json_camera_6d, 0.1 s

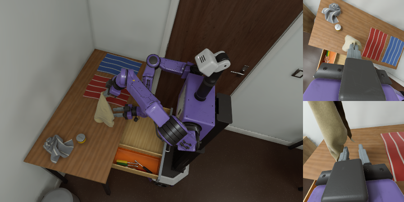R -251 78 1223, -99 6 11, 1 -82 57, 33. L -245 -40 985, -63 34 70, 8 -87 49, 2. Base. Camera 1365, 14 -56 -82
{"right": {"position": [-0.251, 0.078, 1.223], "rotation": [-0.123, -0.563, -0.818, 0.012, -0.825, 0.566], "gripper": 0.033}, "left": {"position": [-0.245, -0.040, 0.985], "rotation": [-0.774, -0.367, -0.517, 0.081, -0.866, 0.494], "gripper": 0.002}, "base": [0.000, 0.000, 0.000]}

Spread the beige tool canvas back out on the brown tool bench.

{"right": {"position": [-0.266, 0.078, 1.221], "rotation": [-0.123, -0.562, -0.818, 0.009, -0.825, 0.566], "gripper": 0.033}, "left": {"position": [-0.245, -0.040, 0.985], "rotation": [-0.773, -0.367, -0.517, 0.080, -0.866, 0.494], "gripper": 0.003}, "base": [0.000, 0.000, 0.000]}
